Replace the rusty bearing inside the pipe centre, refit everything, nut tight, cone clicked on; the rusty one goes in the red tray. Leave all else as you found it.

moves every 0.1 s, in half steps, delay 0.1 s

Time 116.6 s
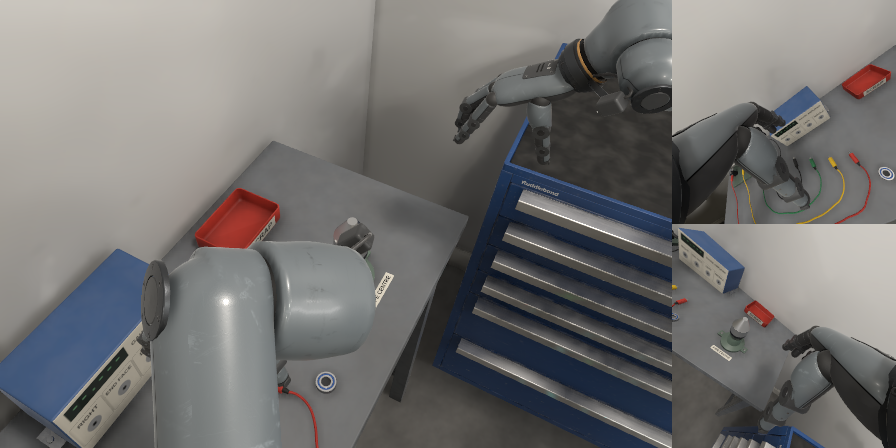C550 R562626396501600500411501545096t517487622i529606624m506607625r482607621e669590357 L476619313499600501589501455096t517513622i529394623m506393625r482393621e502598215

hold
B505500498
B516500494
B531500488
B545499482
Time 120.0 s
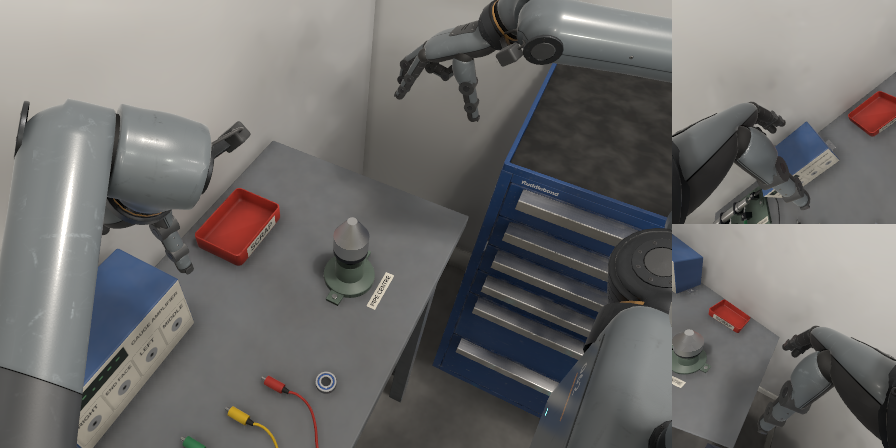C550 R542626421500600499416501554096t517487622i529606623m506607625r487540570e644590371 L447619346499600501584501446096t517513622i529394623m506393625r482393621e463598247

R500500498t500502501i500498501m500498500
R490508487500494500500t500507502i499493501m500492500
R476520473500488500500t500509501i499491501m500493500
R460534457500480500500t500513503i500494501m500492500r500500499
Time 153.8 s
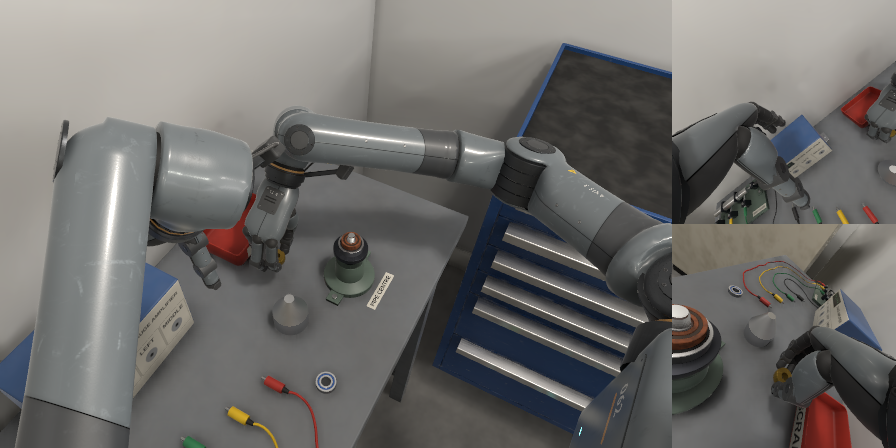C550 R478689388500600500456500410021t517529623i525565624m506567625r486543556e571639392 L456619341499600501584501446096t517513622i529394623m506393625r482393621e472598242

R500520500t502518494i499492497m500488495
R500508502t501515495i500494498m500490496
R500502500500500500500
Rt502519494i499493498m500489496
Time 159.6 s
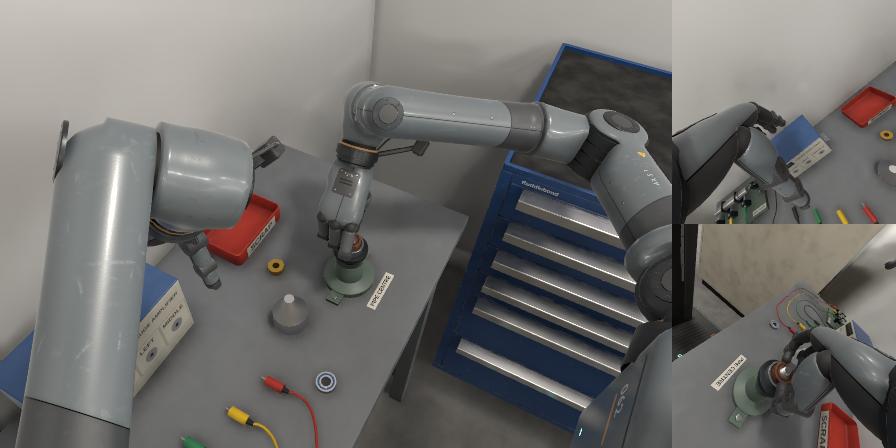C550 R509672386500600499460499408017t517524607i526569608m506544574r487540566e602631399 L456619341499600501584501446096t517513622i529394623m506393625r482393621e472598242

Rt500501500i500498500
Rt500504500i500495500
hold
Rt500504500i500501500
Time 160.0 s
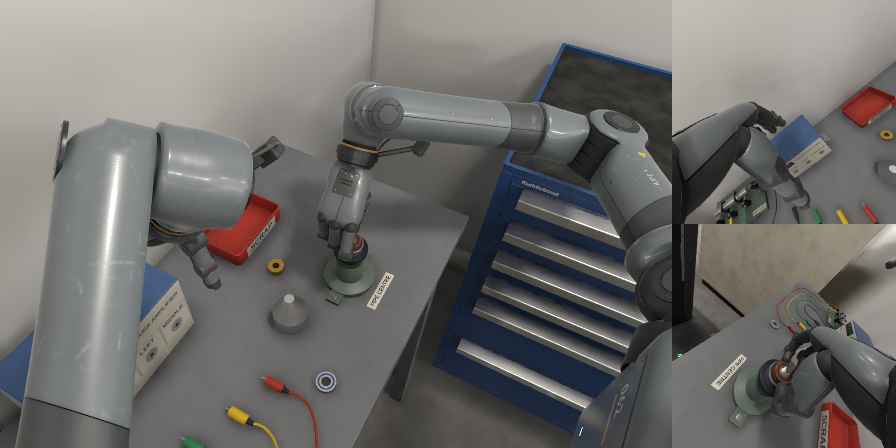C550 R509672386500600499460499408015t517525608i526569609m506544575r487540567e602631399 L456619341499600501584501446096t517513622i529394623m506393625r482393621e472598242

R500500500t501504499i500495498
Rt502515495i499485493m500500497r500500498
Rt503524489i498476486r500500497
Rt503526488i498475485m500500497
Rt504527487i498474484m500500497r500500497
Rm500500497r500500497
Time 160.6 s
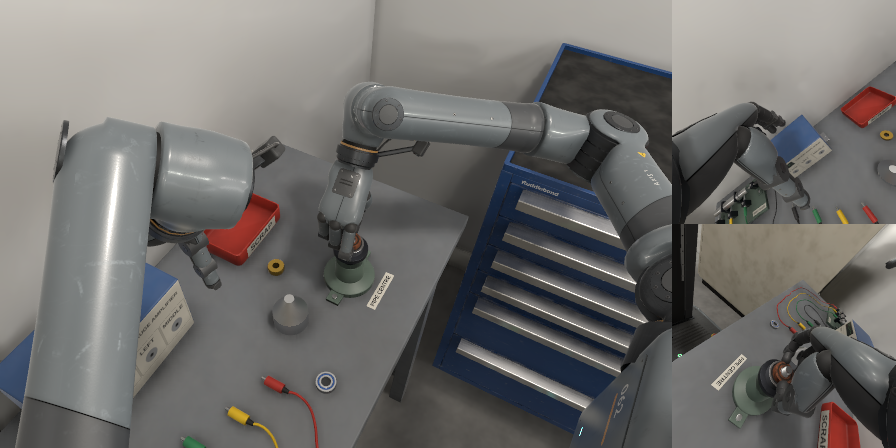C550 R509672386500600499460499408013t516526608i526568609m506544571r487540564e602631399 L456619341499600501584501446096t517513622i529394623m506393625r482393621e472598242

Rm500500497
Rm500500497r500500497
hold
R498500500500504500500m500500497r500500497e506490501
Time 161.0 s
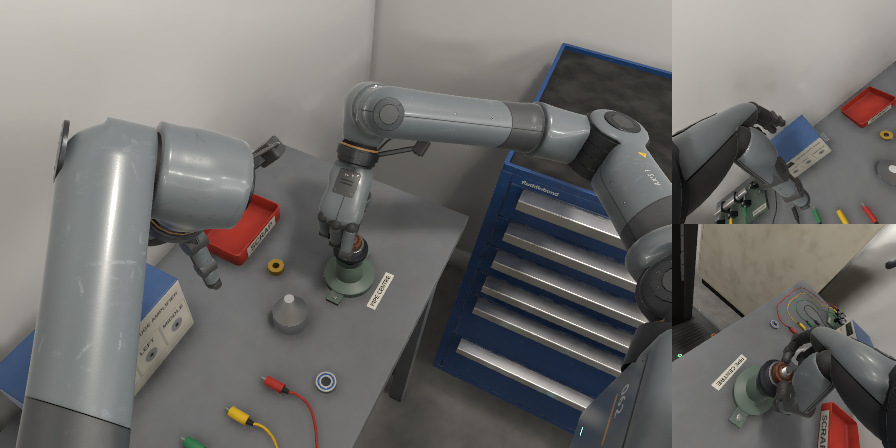C550 R509672386500600499460499408013t516527608i526568609m506544568r487540560e602631399 L456619341499600501584501446096t517513622i529394623m506393625r482393621e472598242

R500498500500534500500
R500498502500568500500m500500497r500501498 L500500500
R500496502498584500500
R501494504498586502500
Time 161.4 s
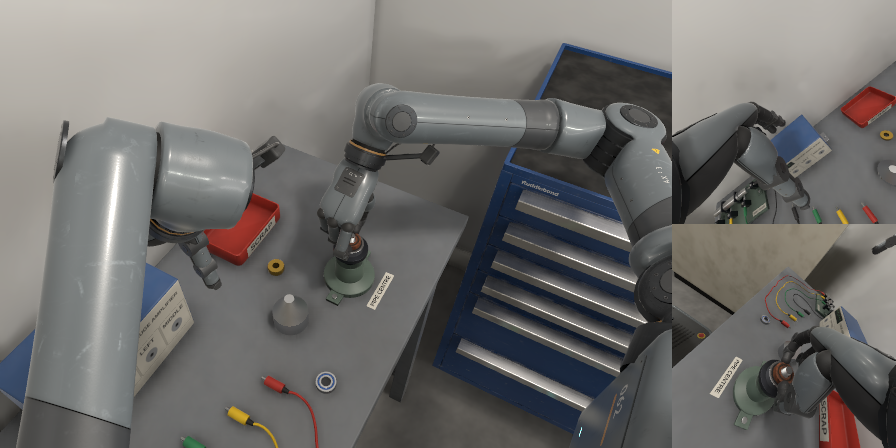C550 R509672386500600499433499426013t514527608i526568609m506544565r487540558e612625399 L456619341499600501584501446096t517513622i529394623m506393625r482393621e472598242

R501494504500588502500t507526486m500501499r500501499
R501494504500588500500
R502492502498586502500
R502492502498586502500r500502499
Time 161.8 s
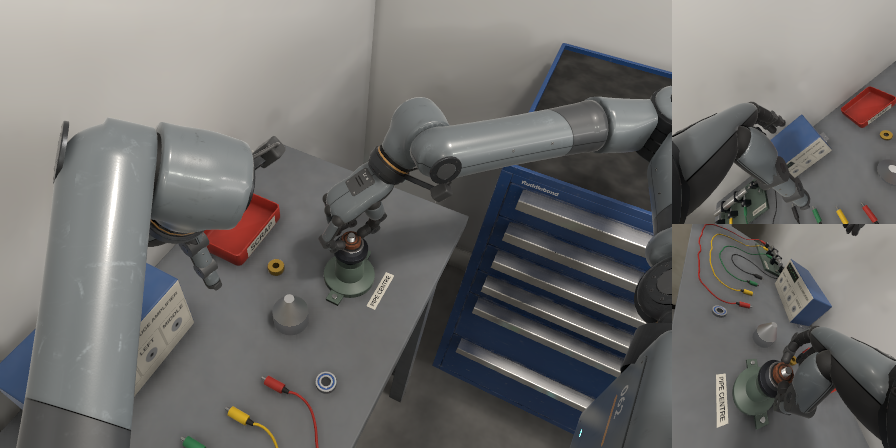C550 R510671387499600500401499488013t515527608i526568610m506545564r487542557e623616396 L456619341499600501584501446096t517513622i529394623m506393625r482393621e472598242

R502492502498586502500
R502490502498588500500
R502490502500588500500
R502488502500582502500
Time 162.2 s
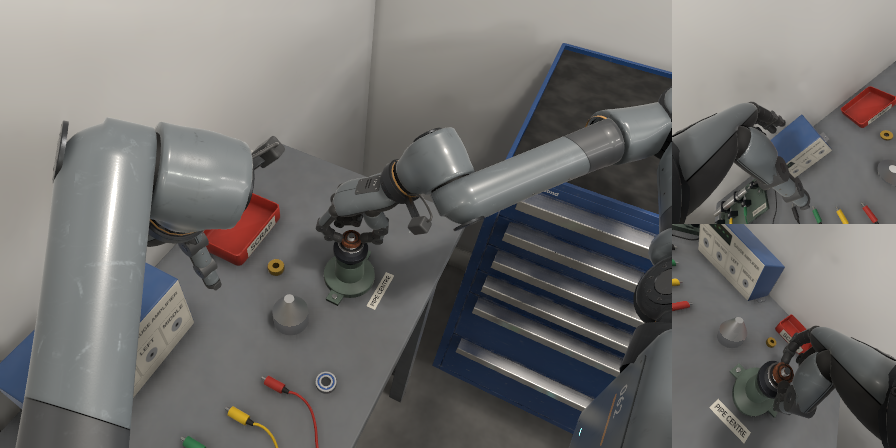C550 R510670387499600500413499550013t515527608i526568610m506545564r486543556e621620397 L456619341499600501584501446096t517513622i529394623m506393625r482393621e472598242

R502484502500552502500
R500480498
R500478500
R502480500
